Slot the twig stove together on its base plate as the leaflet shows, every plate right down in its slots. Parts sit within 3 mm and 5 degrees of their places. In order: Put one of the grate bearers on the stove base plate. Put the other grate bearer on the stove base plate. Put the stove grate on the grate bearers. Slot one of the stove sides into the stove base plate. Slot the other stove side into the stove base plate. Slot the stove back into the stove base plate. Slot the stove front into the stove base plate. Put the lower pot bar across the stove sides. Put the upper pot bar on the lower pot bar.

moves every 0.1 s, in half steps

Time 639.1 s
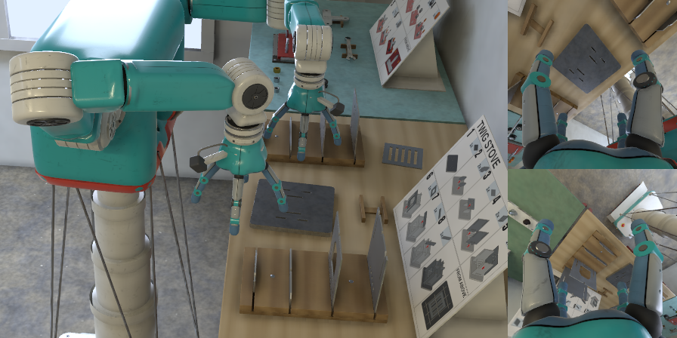C533 R505682507500600499510501600126t500427623i572500623m500572623r428500623e436621484 L536701594499600500490500400126t500573623i573500623m500427623r427500623e527657665

hold
hold
L497498500
hold
hold
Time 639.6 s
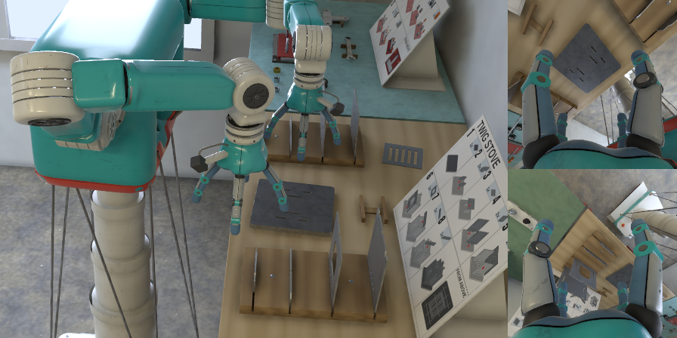C533 R505682507500600499509501600126t500427623i572500623m500572623r428500623e436621484 L536701594499600500490500400126t500573623i573500623m500427623r427500623e527657665

B500500500
hold
R498498497
R495500493502500499500
R495504489503500498500e491516487
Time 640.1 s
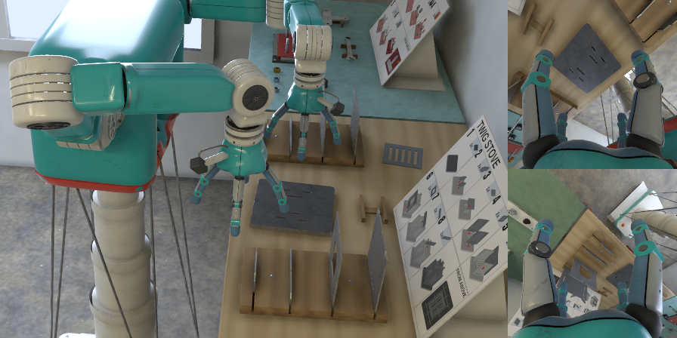C533 R504682506501600500509500600126t500427623i572500623m500572623r428500623e436622483 L536701594499600500490500400126t500573623i573500623m500427623r427500623e527657665

R497508485505500497500e488522484
R496510483505498497500e486528480
R495516486507496495500e488534476
R498520487507496495500e491542474
R501526492508492497500e499548474
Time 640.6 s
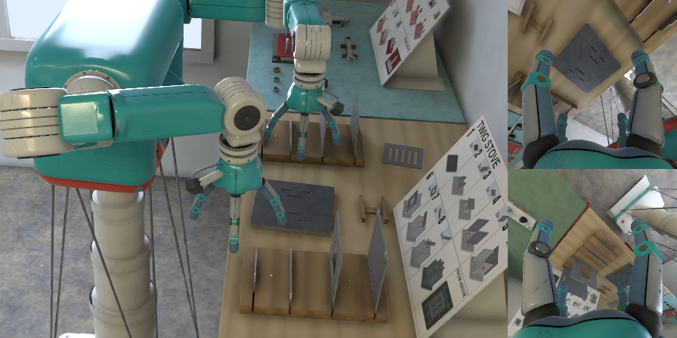C533 R504687502504600506506494600126t500427623i572500623m500572623r428500623e433630478 L536701594499600500490500400126t500573623i573500623m500427623r427500623e527657665

R504530499508488497500e506552474
R509534509508486497500
R513536518509482499500e524556475
R516540526507480500500e535556480
R524536537506474498500e546552485
